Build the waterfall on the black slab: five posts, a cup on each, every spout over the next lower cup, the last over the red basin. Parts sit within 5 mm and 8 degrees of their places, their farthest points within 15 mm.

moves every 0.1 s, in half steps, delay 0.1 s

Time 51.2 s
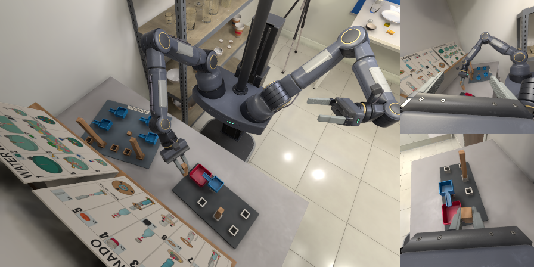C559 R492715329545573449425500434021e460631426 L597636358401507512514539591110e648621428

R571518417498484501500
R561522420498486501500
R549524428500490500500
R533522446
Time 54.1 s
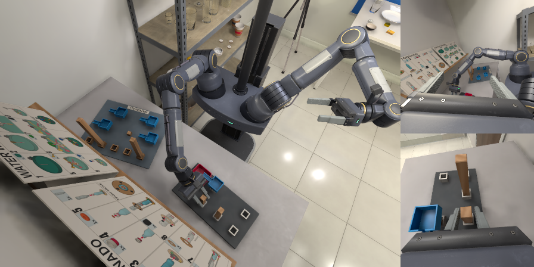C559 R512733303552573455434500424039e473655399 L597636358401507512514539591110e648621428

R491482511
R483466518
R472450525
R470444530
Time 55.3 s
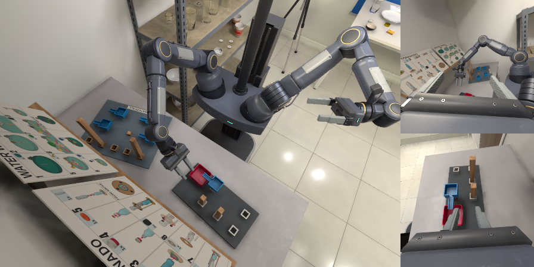C559 R492712329552575459439500421039e459634423 L597636358401507512514539591110e648621428

R429486589503490501500
R429490587503492501500
R429492587503492501500
R429494587503490503500
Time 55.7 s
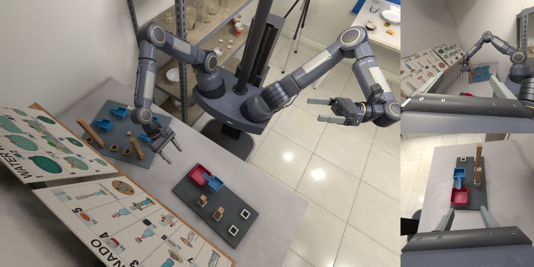C559 R477709347554576463444500417070e453629438 L597636358401507512514539591110e648621428

R428498585503490503500
R424502586501490502500e481498554
R424506584501492502500e481502552
R424508584503492503500e484504545
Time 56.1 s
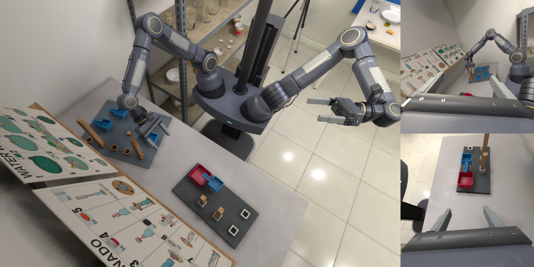C559 R462708364555577467449500414077e450627450 L597636358401507512514539591110e648621428

R425508582503490503500
R425510582501490502500
R423514582501490502500
R422516581503492503500
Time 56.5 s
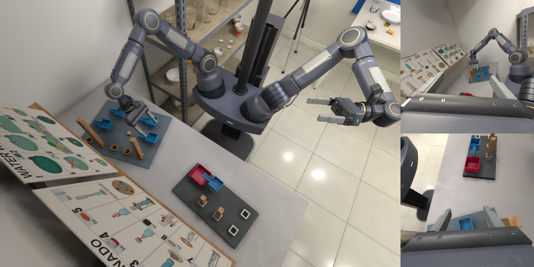C559 R446710382555578472455500411077e447628459 L597636358401507512514539591110e648621428

R422520579503492503500
R423522576501492504500
R425526576501492502500
R422528574501492502500
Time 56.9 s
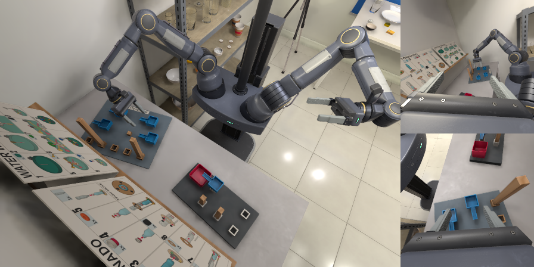C559 R429714398555580476460500408077e443631464 L597636358401507512514539591110e648621428

R422532572501492504500
R421534570501492504500e466548513
R421540568503492503500
R423544563501492502500
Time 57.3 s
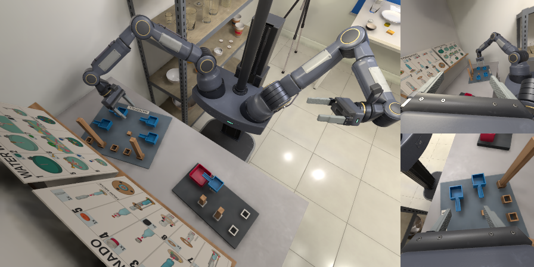C559 R412721413555581479466499406077e437639466 L597636358401507512514539591110e648621428

R431548555501494502500
R438550549501494502500
R458540532
R474532518501498502500
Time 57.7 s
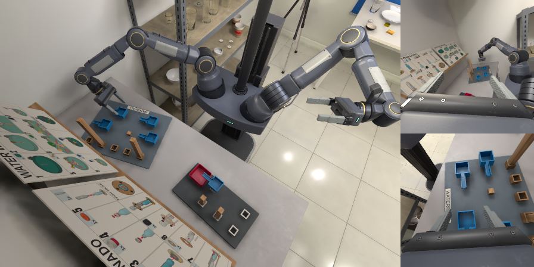C559 R397731425555581483471500404077e430653466 L597636359401507512514539591110e648621428

R490516507
hold
hold
hold
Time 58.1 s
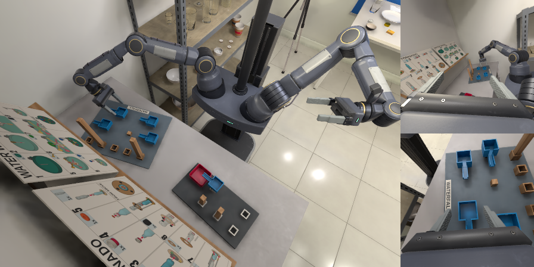C559 R394735428555582483471500404077e429659465 L597636358401507512514539591110e648621428

R506512498
R511530496
R513542496501500502500
R516544497
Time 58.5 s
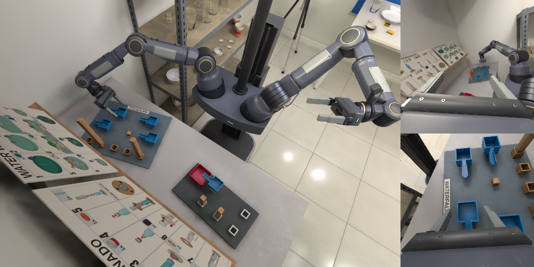C559 R395740427555582484471500404077e428659465 L597636358401507512514539591110e648621428

R514540498
R512532498
R506518498
hold
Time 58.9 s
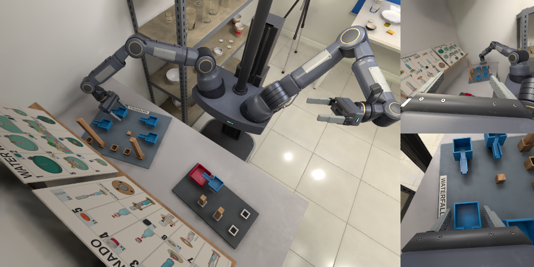C559 R397747426554582484472500404077e428662465 L597636358401507512514539591110e648621428

hold
R503498501500500500460
R503498501500500500460
R503498501500500500460
R500498500500500500460
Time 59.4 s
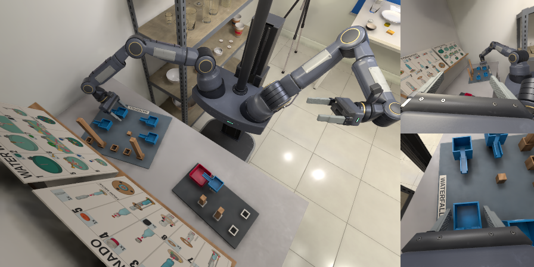C559 R397748426554582484471500404069e428662465 L597636358401507512514539591110e648621428

R500498500500500500460
R501498502500500500490
R503494501500500500490
R503482501500500500490
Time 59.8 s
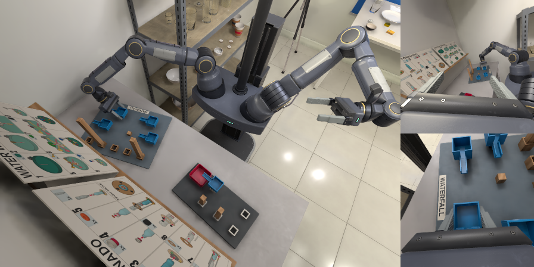C559 R397748426554582484471500404052e428662465 L597636358401507512514539591110e648621428

R502468499
R508462493500506500500
R518466484499514498500
R530466470498524494500
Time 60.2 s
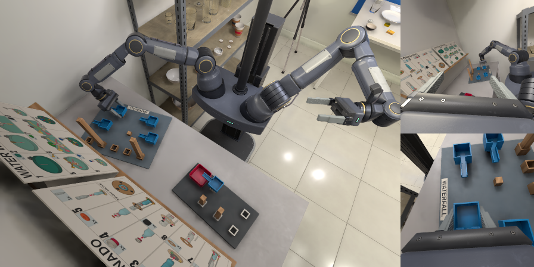C559 R398743426554582483470500405052e429658465 L597636358401507512514539591110e648621428

R541466458496532493500
R551468447496538493500e522448525
R554470444496540495500e524448524
R555472441496540495500
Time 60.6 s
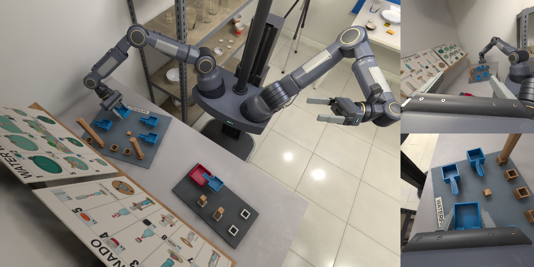C559 R406736417553580470450500413052e432649469 L597636358401507512514539591110e648621428

R553474442496538495500
R554476439494538495500
R553476442495538497500
R554478439495540497500
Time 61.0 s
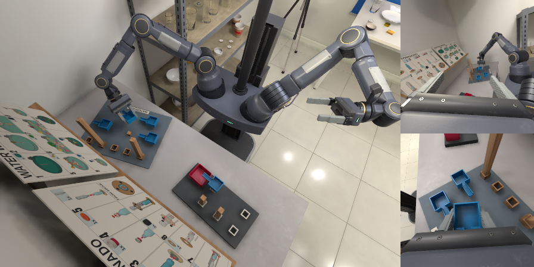C559 R417731404544577454428500431052e438638472 L597636358401507512514539591110e648621428

R554478437495540497500
R555480435495540497500
R554480437497538499500
R556482437497538499500
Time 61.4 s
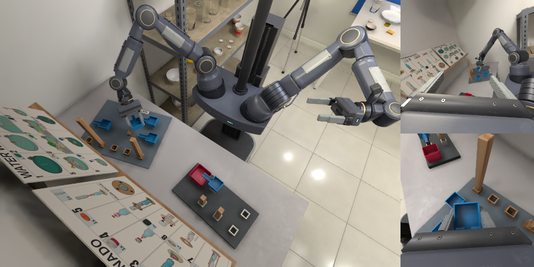C559 R428727391530574440411500455052e444630472 L597636358401507512514539591110e648621428

R559480434496538499500
R558482432497540499500
R560482431498540501500
R562482429498540501500
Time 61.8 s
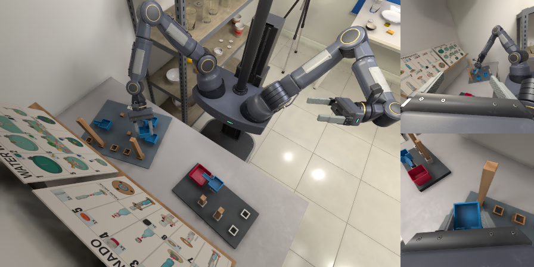C559 R441723377513573433402501481052e449624468 L597636358401507512514539591110e648621428

R564484428498538501500
R566486423500540500500
R568486422501540502500
R572484421501538502500e565482398
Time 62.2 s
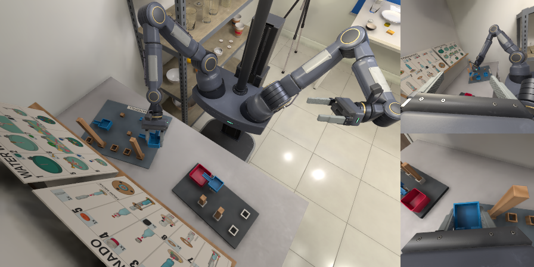C559 R454720361494573432400501510052e455621455 L597636358401507512514539591110e648621428

R570484422502536499500e570488401
R573484419502534499500e567500404
R576488420504532499500
R576490422504528499500
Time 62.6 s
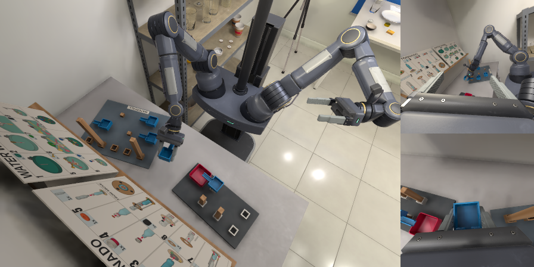C559 R469718344476574437407500536052e468619434 L597636358401507512514539591110e648621428

R576492422503526497500
R576492420505524496500
R576494422505522496500
R578496419507518496500
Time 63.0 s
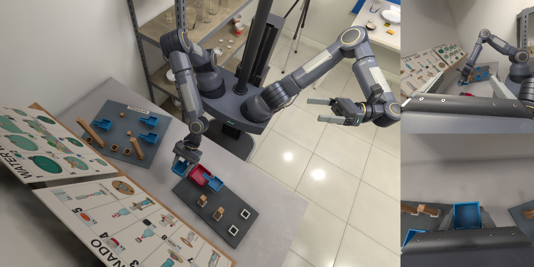C559 R485716327465576445416500554052e480625417 L597636358401507512514539591110e648621428

R574498423506516494500
R571502426506512494500
R563506432505508494500
R545510450503504495500
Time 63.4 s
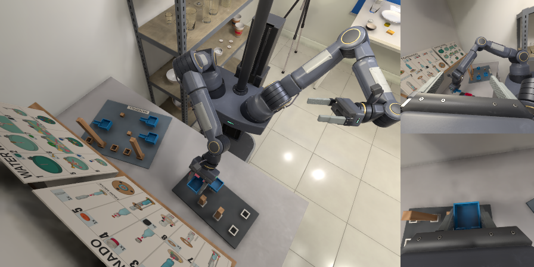C559 R501716311462581455423500563052e492637402 L597636358401507512514539591110e648621428

R527510471501502497500
R510504486
R503500497
hold
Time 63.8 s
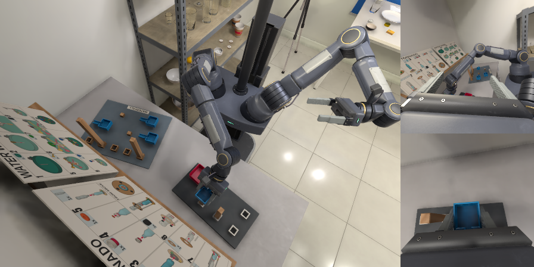C559 R508719303463582457424500565052e499645395 L597636358401507512514539591110e648621429

R499498503
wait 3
R497498503
hold
hold
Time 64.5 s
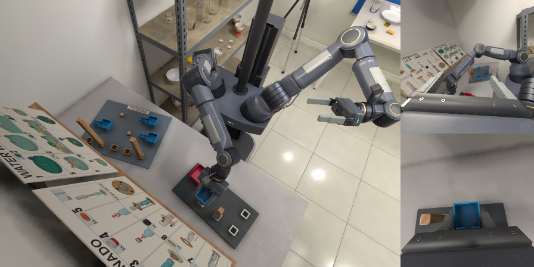C559 R508719303463582457424500565052e499645395 L597636358401507512514539591110e648621429

hold
R499506504
R497514505498500501500
R497518505
R499516504
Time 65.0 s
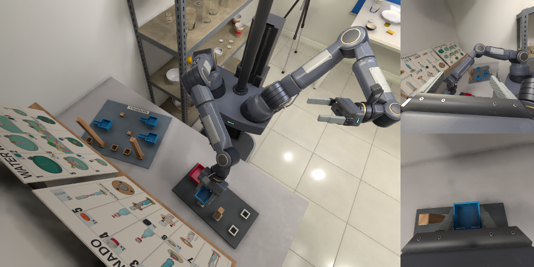C559 R508720303463582457424500565052e498646395 L597636358401507512514539591110e648621429

R501518502
R501522502
R501524502
R501524502
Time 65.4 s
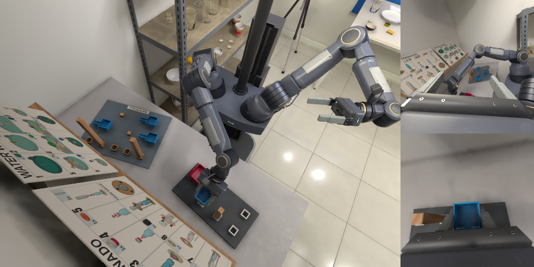C559 R508724303462582456424500565052e499647395 L597636358401507512514539591110e648621429

R499522503
hold
R499522503
hold
hold
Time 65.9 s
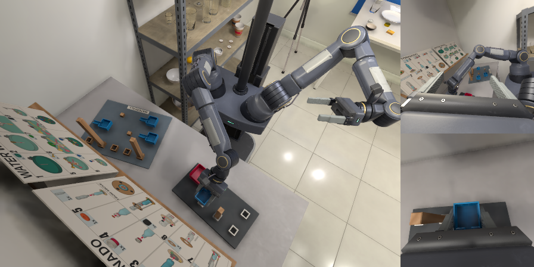C559 R508725303462581456424500565052e499648394 L597636359401507512514539591110e648621428

R499512503
R499502503501500497516
R499500503
hold
hold
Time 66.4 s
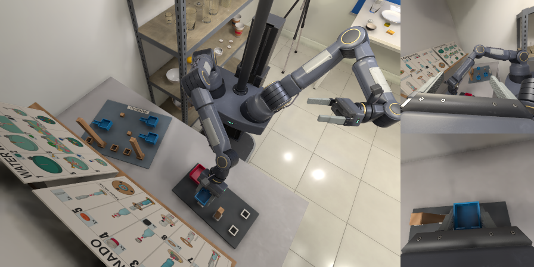C559 R508725303463582457424500565056e498647394 L597636358401507512514539591110e648621428

hold
hold
R501494502
R501478504
R504460507
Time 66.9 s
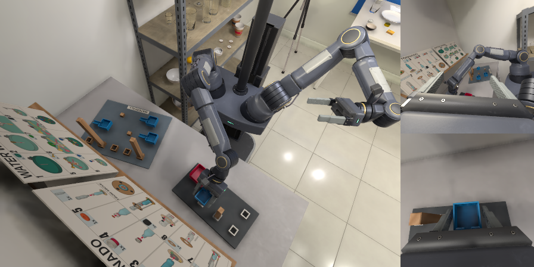C559 R508725303463582457424500565068e498647394 L597636358401507512514539591110e648621428

R507444510
R506442513
R499454517502494499500
R491470526504488499508
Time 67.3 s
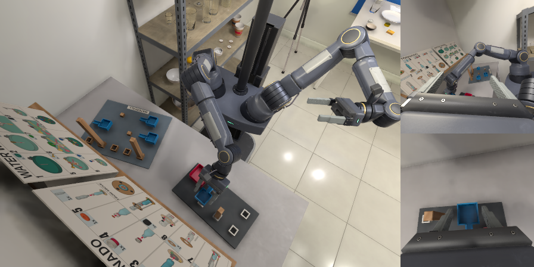C559 R509715304463582456424501565068e498642397 L597636358401507512514539591110e648621429

R478480543505480496500
R468486558505470496500
R460492567505464496500
R459498569507462496500
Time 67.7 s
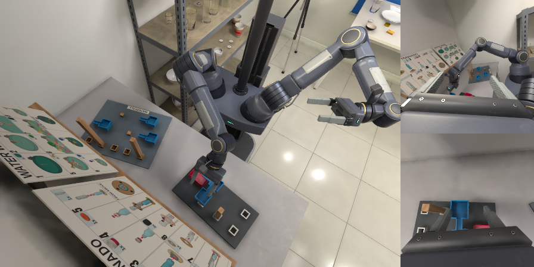C559 R505710312471584454416500554076e488634405 L597636358401507513514539591110e648621428

R458502567507464496500
R459504563505464496500
R459504563504462499500
R460506560504462499500
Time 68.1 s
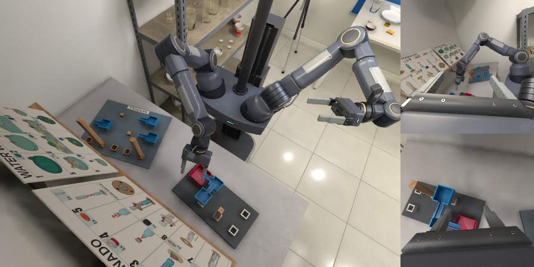C559 R496711326486586452404500529076e472628418 L597636358401507512514539591110e648621428

R460506560504462499500
R459508559502462499500
R458508559500462500500
R458510559500462500500
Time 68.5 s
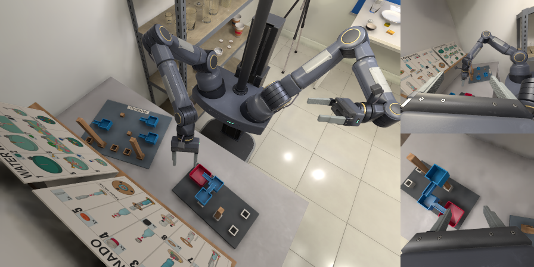C559 R488712338499588452400500502076e459628431 L597636358401507512514539591110e648621428

R459510557500460500500
R459512557500460500500
R458514555499462498500
R458514555497462499500
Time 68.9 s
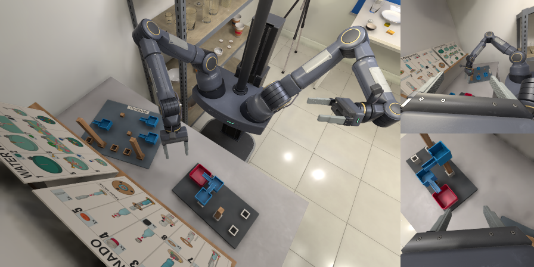C559 R479714350513587453404500474076e447632445 L597636358401507512514539591110e648621428

R458516555496460499500
R458516555496462499500
R456516553497462497500
R456518553497462497500
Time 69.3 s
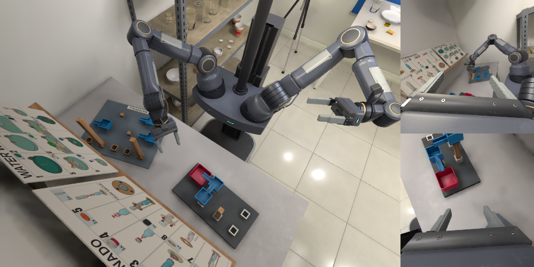C559 R470718361526586457414500448076e436642458 L597636358401507512514539591110e648621428

R456520553494460495500
R453520552494462495500
R451524553494462495500
R451526551494462494500
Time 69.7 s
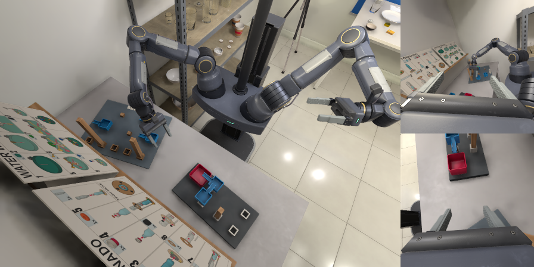C559 R461722372540584463432500427076e429656469 L597636358401507512514539591110e648621428

R450528549495462491500
R448532548495462491500
R450534541495466491500
R456534534495470491500
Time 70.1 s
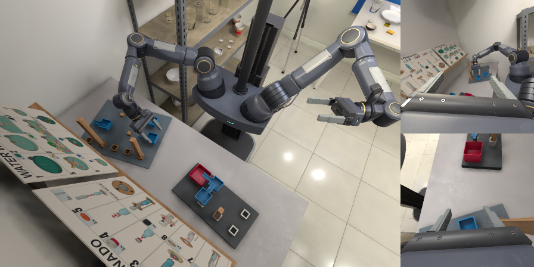C559 R449728382554580473454500411076e426669475 L597636358401507512514539591110e648621428

R467532523498476492500
R481526512498484494500
R493514504499492498500
hold
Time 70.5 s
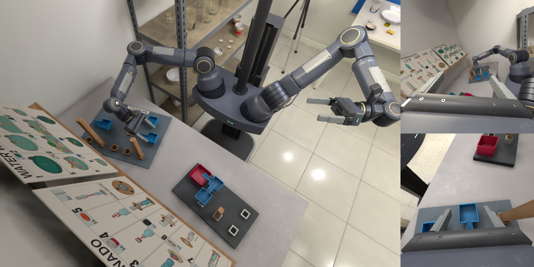C559 R442735387563575481471500404076e425678473 L597636358401507512514539591110e648621428

hold
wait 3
R503498501
hold
hold
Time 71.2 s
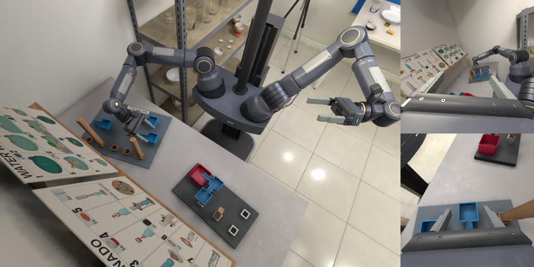C559 R442735387563575482472500404076e425679473 L597636358401507512514539591110e648621428

hold
R506514498
R511530496
R515542495
R516546497
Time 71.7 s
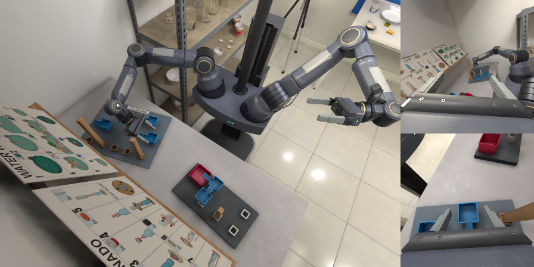C559 R443738386563575482472500404076e425680472 L597636358401507512514539591110e648621428

R514540498
R511532496
R506516498
hold
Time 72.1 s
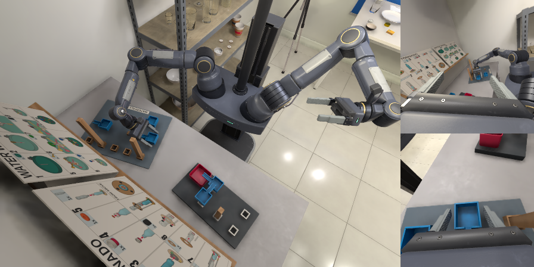C559 R446747386563575482472500404076e425685471 L597636358401507512514539591110e648621428

R501498502
R501498502498500501460
R501500502498500501460
R501500502500500500460
